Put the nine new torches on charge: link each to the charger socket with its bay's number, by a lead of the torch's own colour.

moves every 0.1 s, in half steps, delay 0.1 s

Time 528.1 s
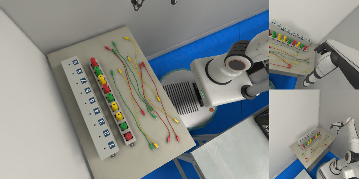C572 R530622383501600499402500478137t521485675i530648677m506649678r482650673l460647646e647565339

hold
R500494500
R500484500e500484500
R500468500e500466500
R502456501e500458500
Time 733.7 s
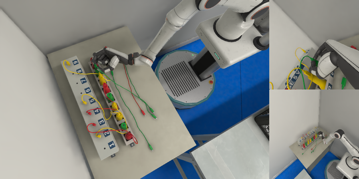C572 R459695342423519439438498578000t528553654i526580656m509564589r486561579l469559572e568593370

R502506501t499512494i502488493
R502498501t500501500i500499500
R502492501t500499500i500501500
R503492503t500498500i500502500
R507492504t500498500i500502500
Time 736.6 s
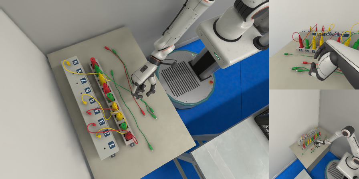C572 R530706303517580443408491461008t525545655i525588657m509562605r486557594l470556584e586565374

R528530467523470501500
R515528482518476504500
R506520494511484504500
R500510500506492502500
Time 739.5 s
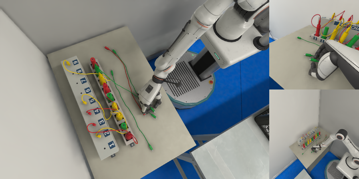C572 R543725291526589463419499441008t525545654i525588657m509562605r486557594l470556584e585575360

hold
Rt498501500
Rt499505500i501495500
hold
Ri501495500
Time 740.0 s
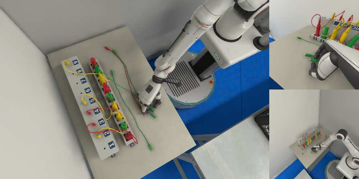C572 R543725291526589463419499441007t525547654i525587657m509562605r486557594l470556584e585575360

Rt500502500i500495500
Rt500502500i500495500
Ri500495500
Rt500503499i501495498r500500499
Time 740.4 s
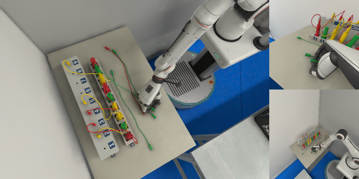C572 R543725291526589463419499441000t525551654i526581657m509562605r486557594l470556584e585575360

Rt501512495i502487493m500500496r500501496l500500497
Rt502521489i504479487r500500496l501501496
R502500501t502518492i504482490m500500495r500500496
R501500503t502513494i503486492m500500495r500500496l501501496
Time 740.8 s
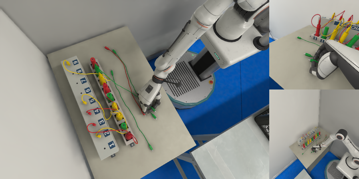C572 R543725291526589463419499441000t525552654i526579657m509562602r486557591l470556582e585575360

R501502503t501510496i502488494r500500496
Rt502513494i503486492m500500496r500501496l500501497
Rt502515493i503484491m500500496r500501496l500501497
Rt502518492i504482489m500500496r499501496l500501497
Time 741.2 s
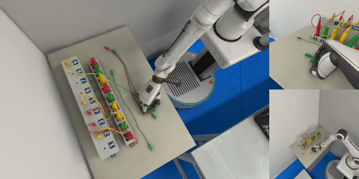C572 R543725291526589463419499441000t525552653i526579657m509562597r486557586l470557577e584575360

Rt502520490i504480487m500500496r499501496l500501497
R502496501501500503500t503522489i505478486m500501496l500501497
R504484501504498508500r500502498l500501498
R500462500507496515500t503520490i504479487m500502498r500502498
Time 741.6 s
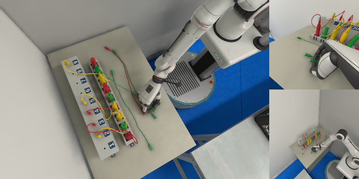C572 R543725291525590463419499441000t525553653i527579657m509562591r486558581l469559573e585575360

R492436504511494523500t502516493i503482490m500502497r500502498l500501498
R480418508516492529500t502514494i503484491m500501498r499502498
R465404515519490536500t501516492i500482489
R452400522521490537500t503518490i496481488m500500501l501500501
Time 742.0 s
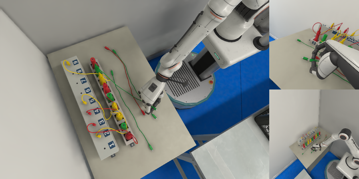C572 R540713292511595471423490437000t524553654i533579657m509565588r486561579l469560571e594564362

R443400523521490537500t504520489i503478485
R439406523522490535500t504521489i502477485
R437410525520490534500
R431412527518492534500t504521489
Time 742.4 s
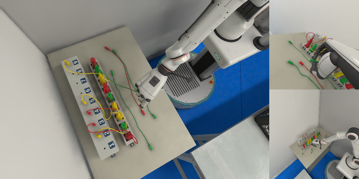C572 R527693298486598486432480429000t523553653i528579657m509565589r485561579l469560572e605553370

R429416528519492532500
R421418526521490532500
R418426523521490531500
R413440519521492531500
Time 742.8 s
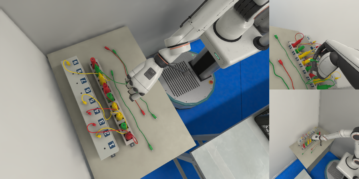C572 R512676303466594496442476423000t523553653i527579657m509565589r485561579l469560572e610549375

R402452515521492531500
R395474510522492529500t503521489i504476484m500499500
R391494505522492529500
R388510500522494529500
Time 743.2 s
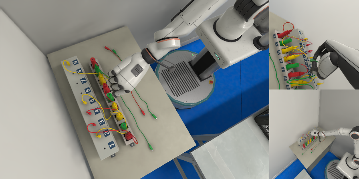C572 R488664306444583509454478414000t523553653i527579657m509564589r485561579l469560572e605552374

R391522496521494526500
R394532495523494527500
R394540493524494527500t503520490
R409548494526494528500
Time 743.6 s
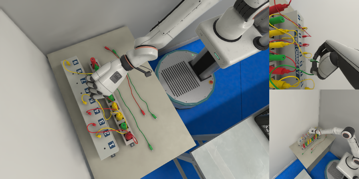C572 R465666306432571518461484409000t522553653i526579657m509564589r485561579l469560572e591564367

R434552494524494527500
R461546495521494524500
R486532497518496517500t506522489i505477485
R500518500511498510500
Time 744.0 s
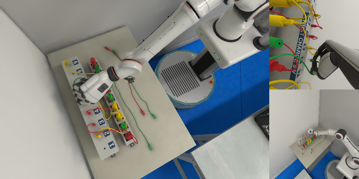C572 R446677305418551527467497406000t522553653i526579657m509564589r485561579l469560572e580580361

Rt506520490i505478487
Rt505516493i504482490m500501499r500501499l500500499
Rt504512495i503486492m500501498r500501498
Rt503510496i502488493m500501499r500501499
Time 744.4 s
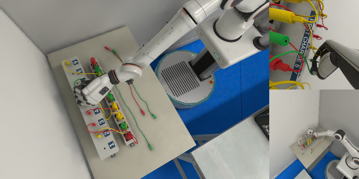C572 R445679305416546529468500405000t522553654i526579657m509564588r485561579l469560572e579582360

Rl501500500
Rm500499501r500500501l501500501
R502502501495498502500
R501506498485498506500
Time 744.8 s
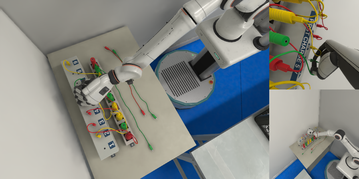C572 R445679305416546529468500405000t523553654i526579658m509565587r486562578l468560571e579582360

R500510500484498505500t503511495i503487493m500500501l501499501
R502510501t503514494i503484491
R504508501t504516493i504482490
R504508501t504518491i504480488
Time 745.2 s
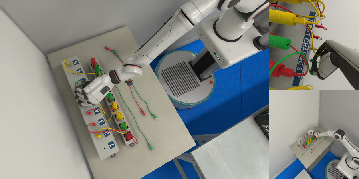C572 R445681304414546523469491405000t523553654i526579658m509564588r486562579l469559572e578583360

R501508503t505520490i505478487
R497508503t505522488i505476485
R497510503500500500500
R501512504
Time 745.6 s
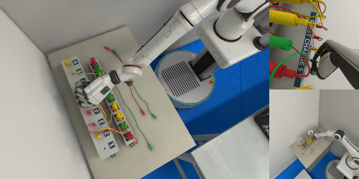C572 R445682304414546523469491405000t522553654i526579658m509564588r486562579l469559572e577584360

R504514506499500502500
hold
hold
hold
